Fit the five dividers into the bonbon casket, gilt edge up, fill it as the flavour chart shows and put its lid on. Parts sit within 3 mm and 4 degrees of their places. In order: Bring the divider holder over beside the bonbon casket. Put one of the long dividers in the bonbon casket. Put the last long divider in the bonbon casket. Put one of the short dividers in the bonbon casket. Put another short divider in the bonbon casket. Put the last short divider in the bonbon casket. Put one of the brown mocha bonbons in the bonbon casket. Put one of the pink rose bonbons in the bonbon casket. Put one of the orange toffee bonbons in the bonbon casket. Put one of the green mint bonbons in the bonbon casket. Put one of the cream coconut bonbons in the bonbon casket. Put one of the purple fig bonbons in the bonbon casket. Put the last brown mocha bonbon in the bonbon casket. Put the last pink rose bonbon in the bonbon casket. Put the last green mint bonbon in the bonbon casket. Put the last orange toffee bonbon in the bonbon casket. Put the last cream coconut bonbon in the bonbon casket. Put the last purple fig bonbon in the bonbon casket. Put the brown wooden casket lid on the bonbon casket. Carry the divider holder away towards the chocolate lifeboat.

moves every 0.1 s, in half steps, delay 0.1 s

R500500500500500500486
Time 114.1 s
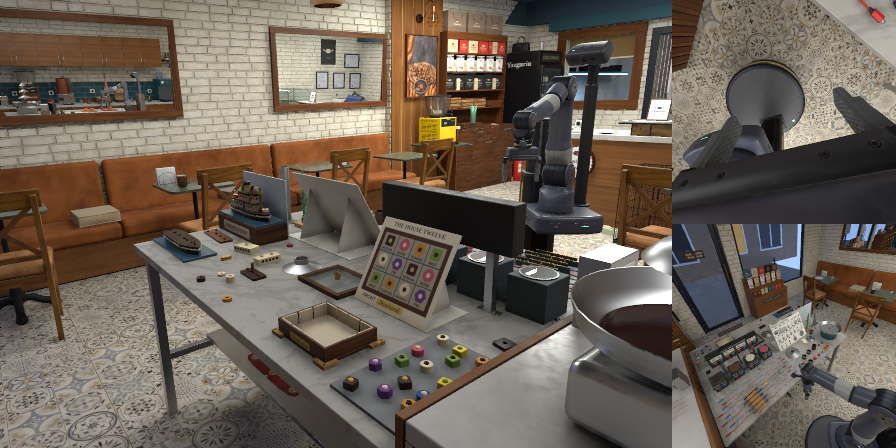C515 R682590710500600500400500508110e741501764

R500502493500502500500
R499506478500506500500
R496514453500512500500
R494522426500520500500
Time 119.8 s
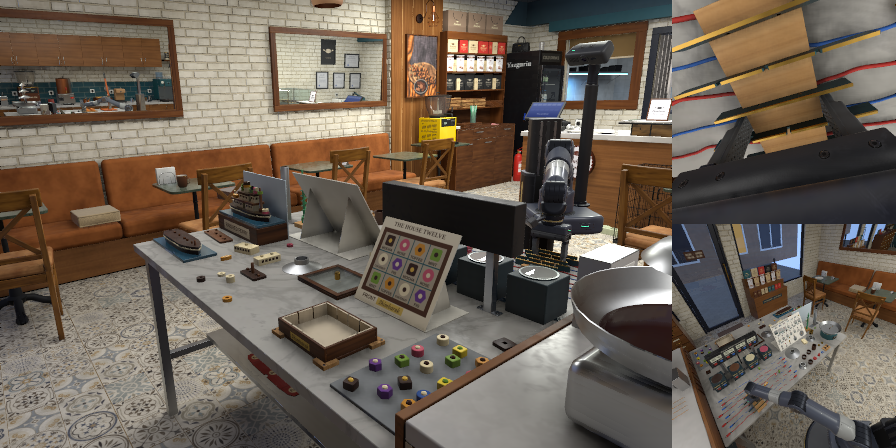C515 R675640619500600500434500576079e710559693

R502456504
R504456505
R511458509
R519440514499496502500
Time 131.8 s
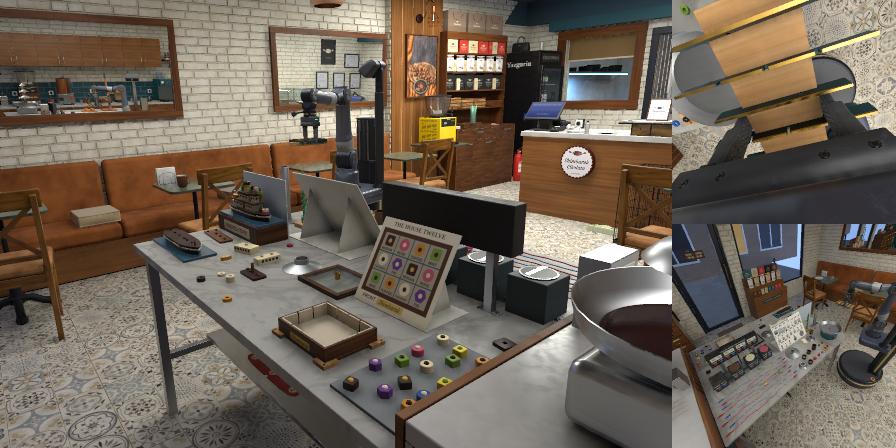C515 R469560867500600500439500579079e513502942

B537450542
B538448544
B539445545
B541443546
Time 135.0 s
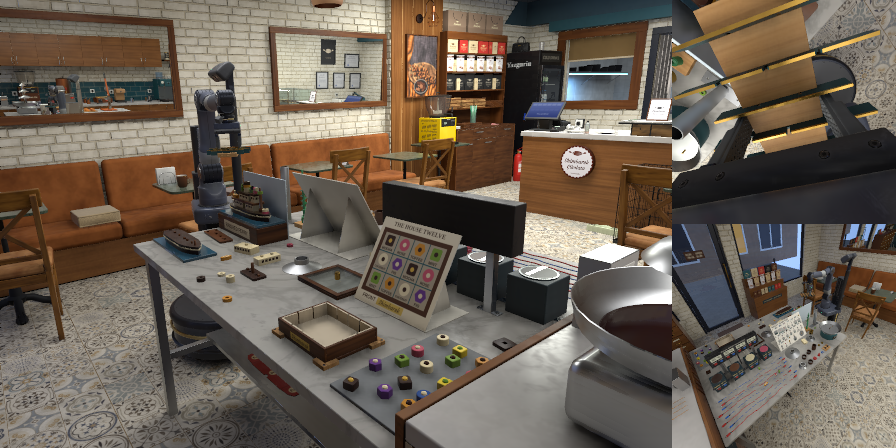C515 R385560780500600500401500489079e344502856

B511484513
B508488510
B506491507
B504495504
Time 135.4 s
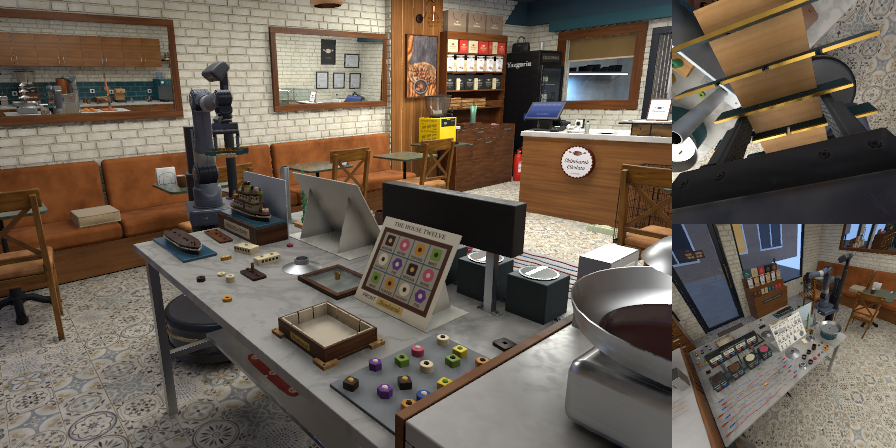C515 R384560775500600500401500485079e339502849

hold
hold
hold
hold
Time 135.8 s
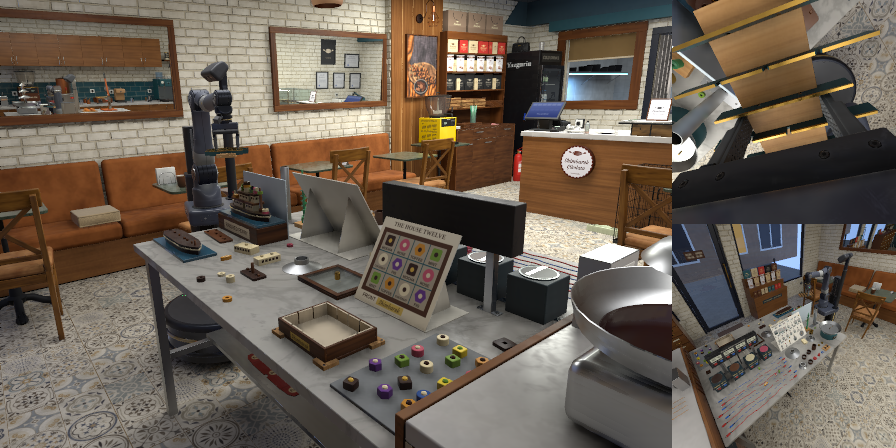C515 R384560775500600500401500485079e339502848

hold
B500498501
B500495504
B500490507
B500485511
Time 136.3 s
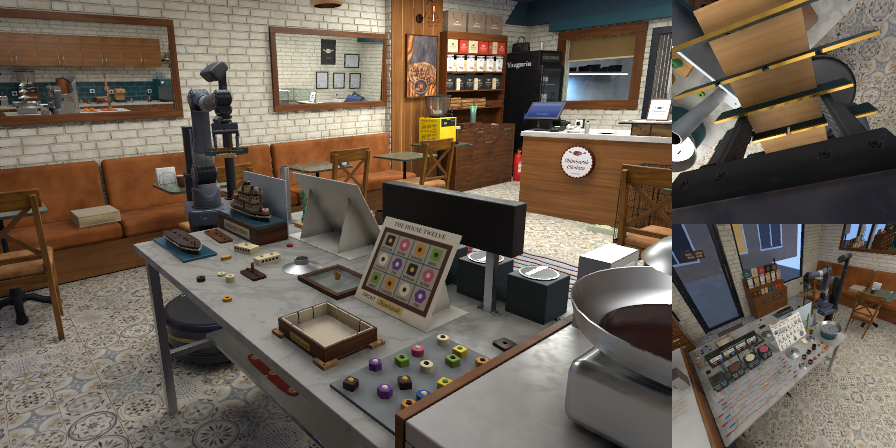C515 R384560775500600500401500484079e338502847

B499480514
B499475518
B500471522
B500467524
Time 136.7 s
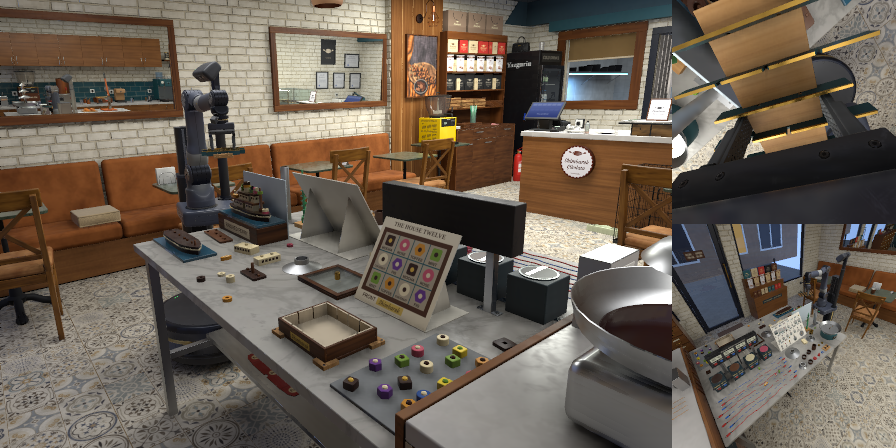C515 R379560774500600500402500479079e331502845

B500463527
B500459530
B500454534
B500451536
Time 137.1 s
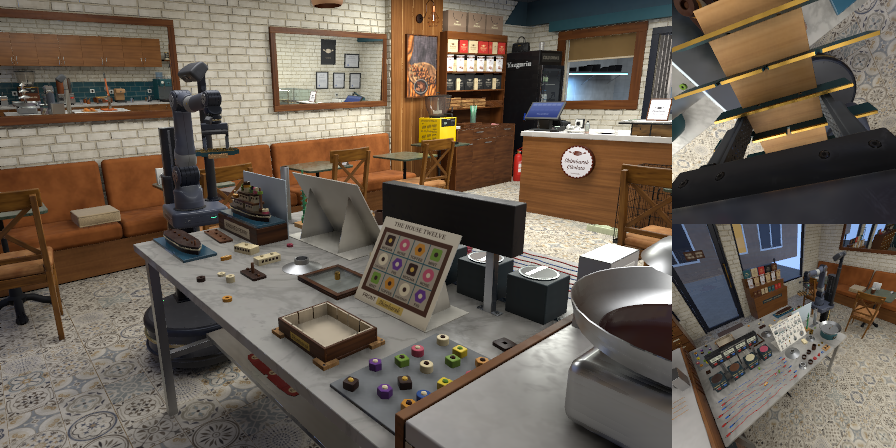C515 R372560773500600500404500471079e319502839

B500448539
B500443542
B500440544
B501437545
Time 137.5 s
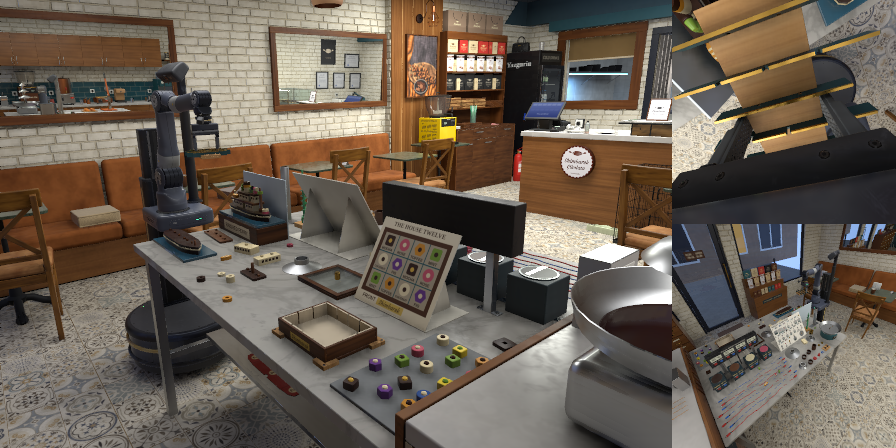C515 R361560769500600500408500460079e301502829

B501435548
B501432550
B501431551
B501429552
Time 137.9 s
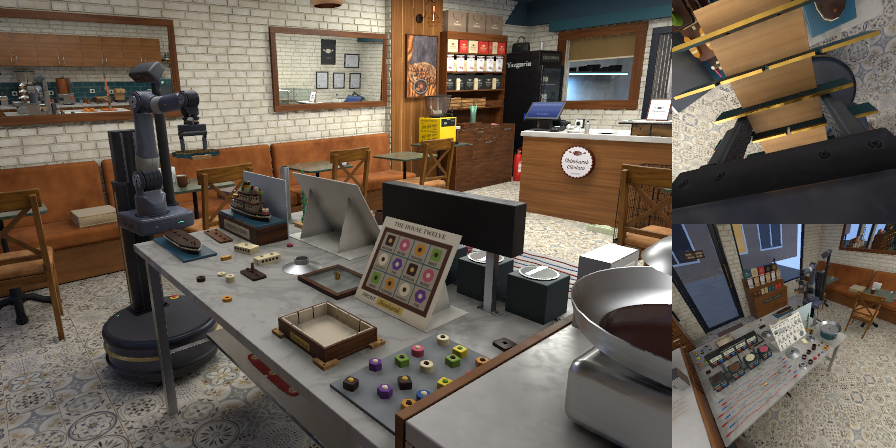C515 R350560763500600500415500447079e282502814

B501427553
B501426554
B501427554
B501426555
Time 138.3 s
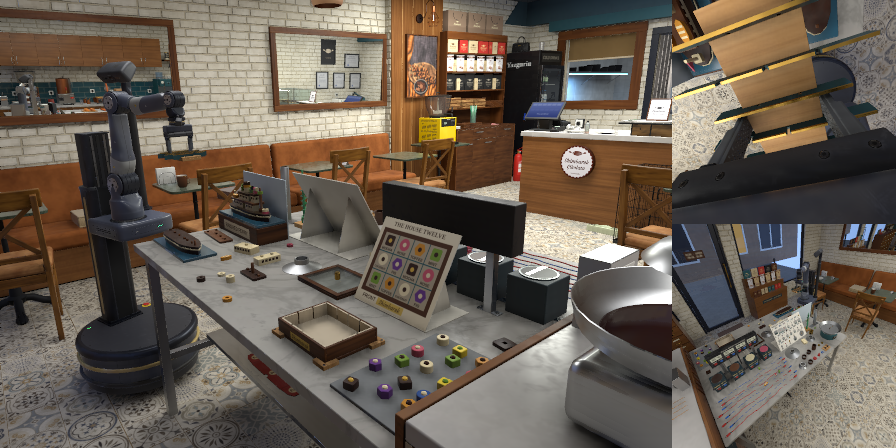C515 R338560755500600500425500434079e263502794

B501425555
B502425554
B502425555
B501426555
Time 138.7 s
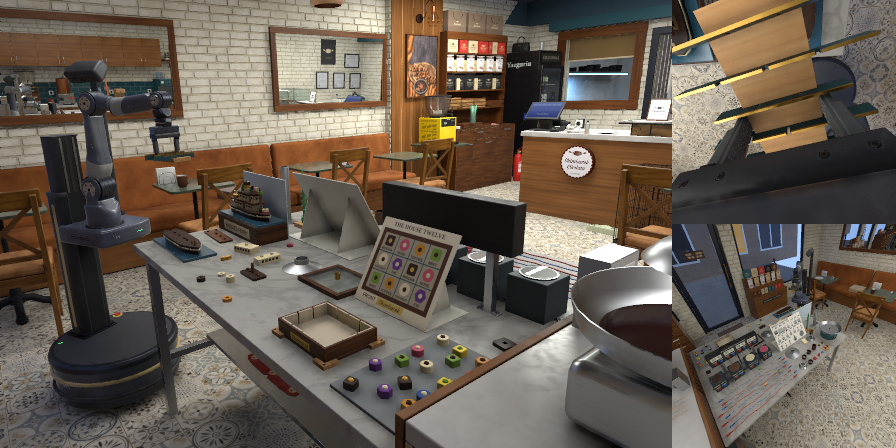C515 R327560745500600500437500422079e247502771

B501427554
B501428553
B501430551
B501432549
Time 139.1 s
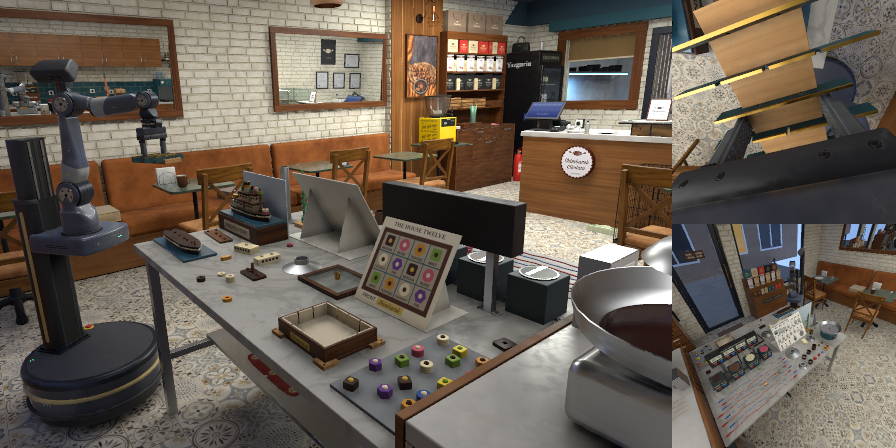C515 R319560733500600500451500413079e235502746

B501435547
B501438546
B501440545
B500443542
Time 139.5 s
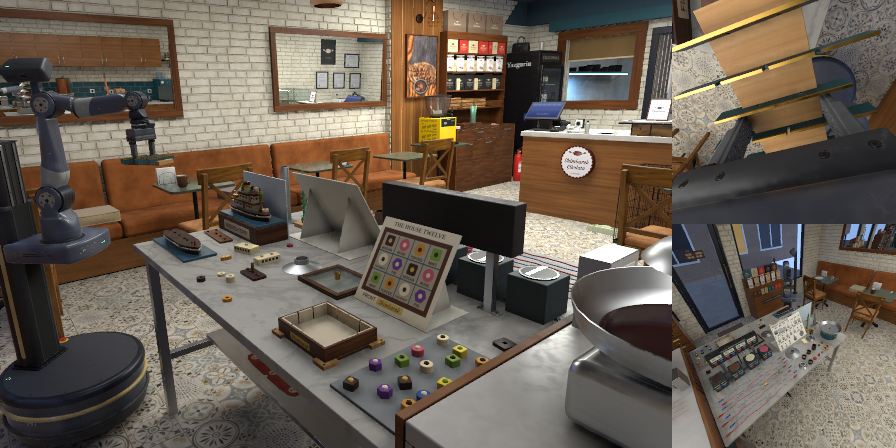C515 R313560721500600500464500407079e228502721

B500447539
B500450537
B500454534
B500456532
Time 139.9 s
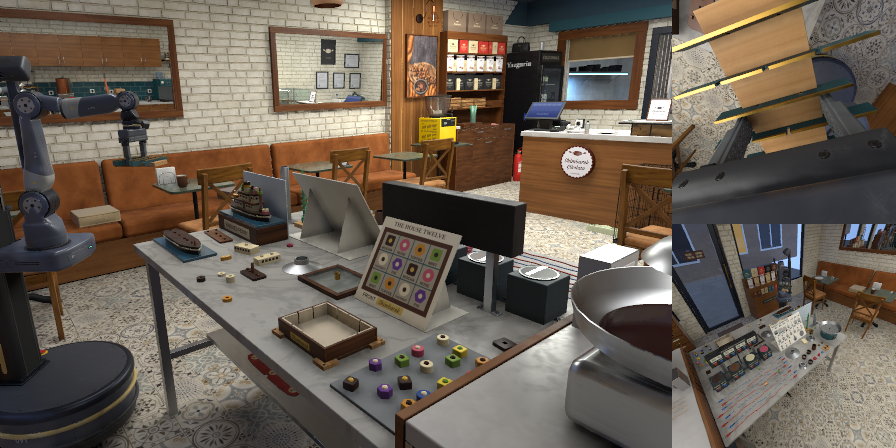C515 R309560712500600500475500403079e225502701

B500461528
B499466525
B499470522
B500475519
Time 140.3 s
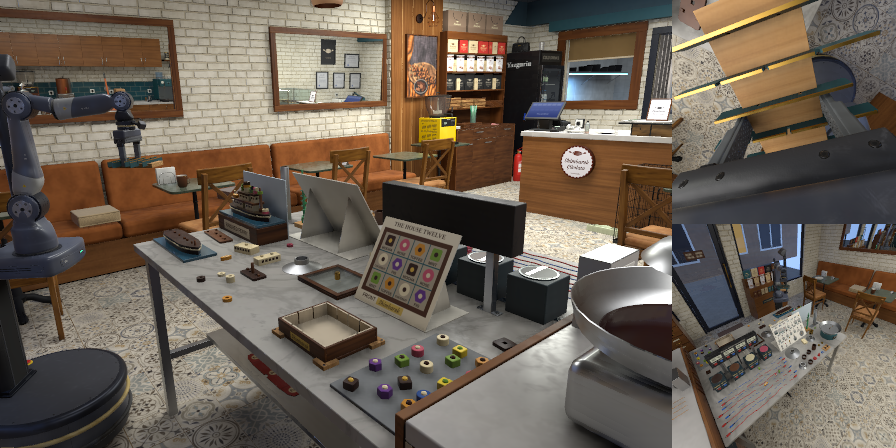C515 R308560704500600500483500401079e224502686

B500479515
B500484512
B499488509
B500493505
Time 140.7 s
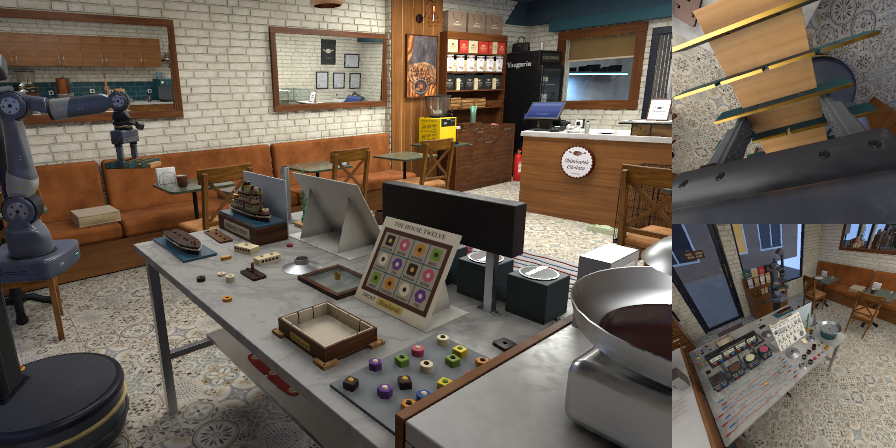C515 R307560700500600500487500401079e225502677

hold
hold
hold
hold
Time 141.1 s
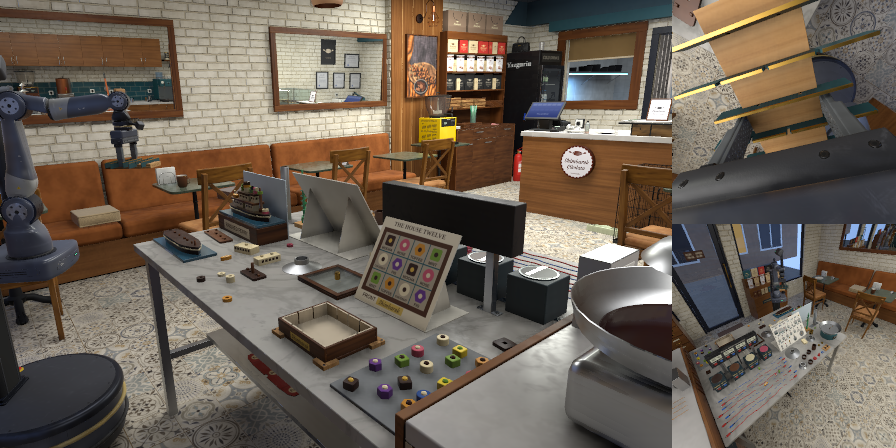C515 R307560700500600500488500401079e225502676

hold
B501499500
B502496501
B504492502
B506488502
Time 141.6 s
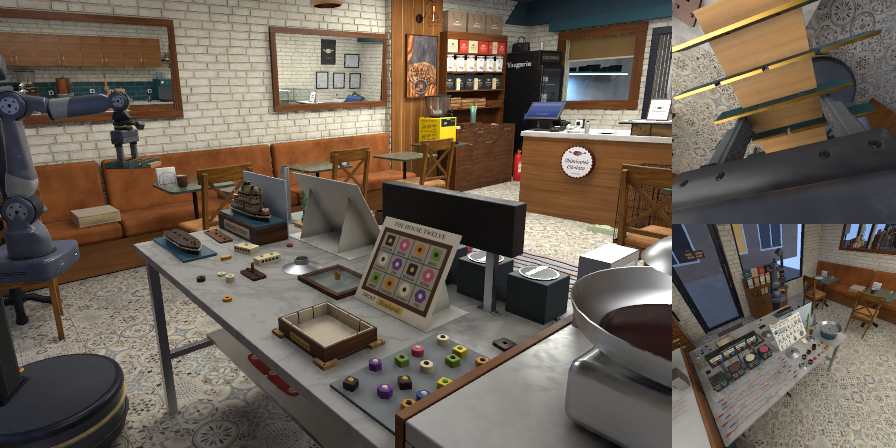C515 R308560699500600500488500401079e225502675

B508485502
B510481503
B512477504
B514474505
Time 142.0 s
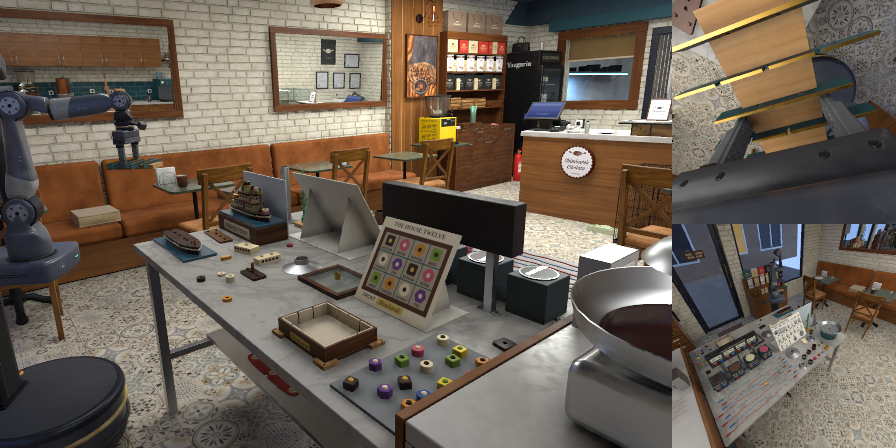C515 R312560693500600500489500401079e229502670

B516471505
B518468506
B519464506
B521461507
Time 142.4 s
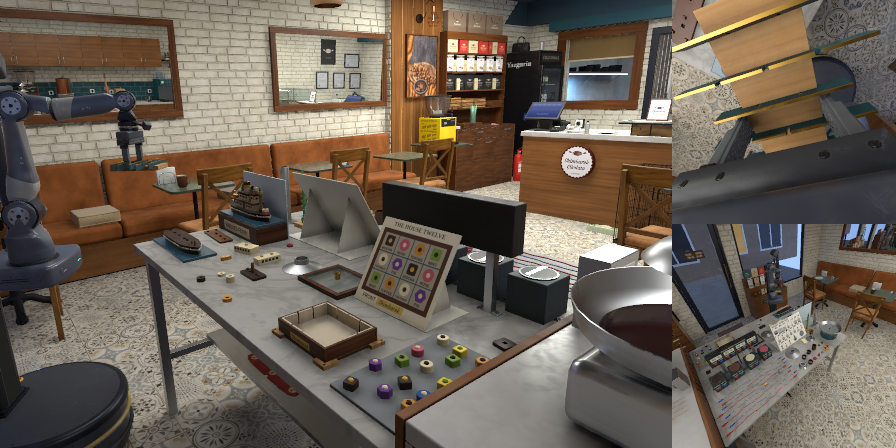C515 R320560683500600500491500400079e237502658

B522458507
B524456508
B526453508
B527450509
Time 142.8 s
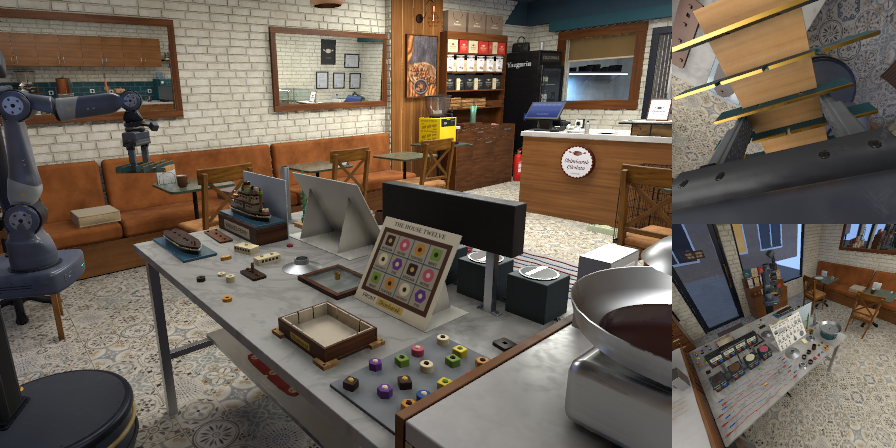C515 R332560668500600500493500400079e249502642

B528447509
B529446509
B531443510
B532441511
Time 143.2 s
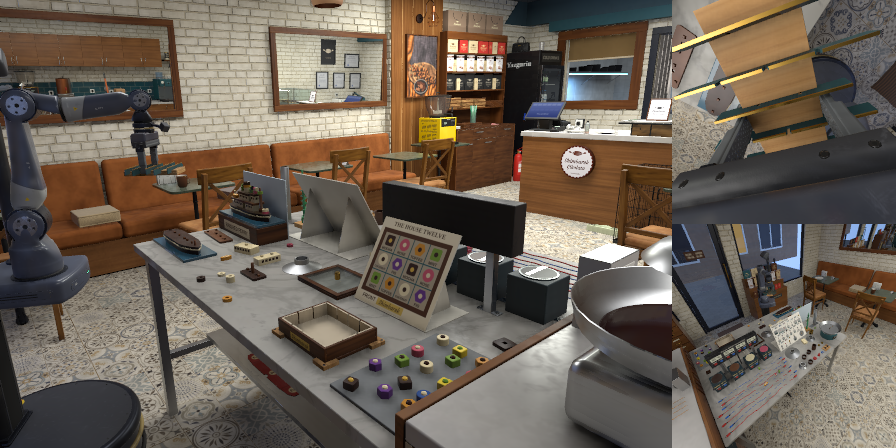C515 R347560650500600500496500400079e265502623

B532441511
B534438511
B535436511
B534437511
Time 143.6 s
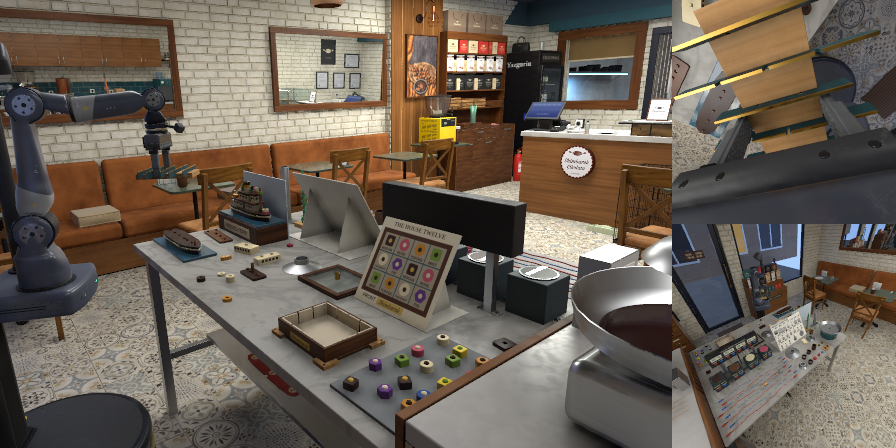C515 R365560630500600500499500400079e284502600

B535435511
B536435511
B536435512
B536434512
